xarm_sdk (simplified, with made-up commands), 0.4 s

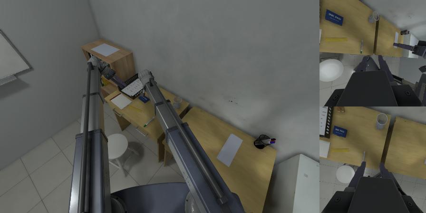R 727 -28 1126, 20 -21 -96, -61 -79 4, 42. L 824 193 1173, -14 -63 -76, -41 -66 63, 34. Camera 39 -6 1813, 65 -6 -76, -9 -100 0
right.set_servo_cartesian([727.0, -27.7, 1125.8, 177.4, -16.4, -36.5])
right.set_gripper_position(446)
left.set_servo_cartesian([823.5, 192.6, 1172.5, 140.4, -9.5, -23.6])
left.set_gripper_position(358)

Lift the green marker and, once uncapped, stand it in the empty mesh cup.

right.set_servo_cartesian([743.5, 42.9, 1129.5, 179.8, -20.0, -44.3])
left.set_servo_cartesian([827.7, 196.6, 1190.8, 134.3, -13.9, -25.6])
